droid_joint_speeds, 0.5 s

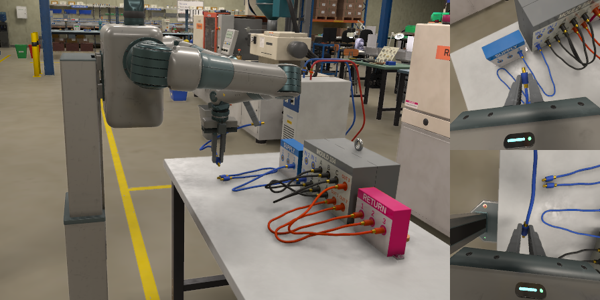R joints 84 -7 -108 107 -105 70 28, 384 178 1004, 1 11 -99, 100 -3 0, 17. L joints 88 65 -99 126 -118 63 -130, 585 300 1116, 44 -15 -88, -31 -95 1, 17. Torso joints 895. Base. Camera -99 -1466 1544, 29 92 -28, 96 -29 3

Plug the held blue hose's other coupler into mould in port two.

[0.22, 0.01, 0.03, -0.43, 0.33, 0.25, -1.69, 1.00, -0.27, -0.34, -0.05, -0.61, -0.05, -0.04, 0.27, 1.00, 0.000, 0.000, 0.000, 0.000]
